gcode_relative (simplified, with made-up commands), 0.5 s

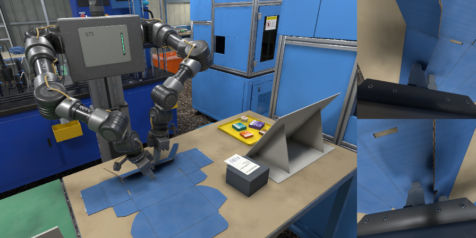R 547 19 18, -3 39 -92, -100 -8 0, 0. L 486 63 40, 1 -19 -98, 100 8 -1, 0. Base. Camera 1286 -210 633, -81 39 -43, 45 89 -4

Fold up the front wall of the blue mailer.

G4 P0
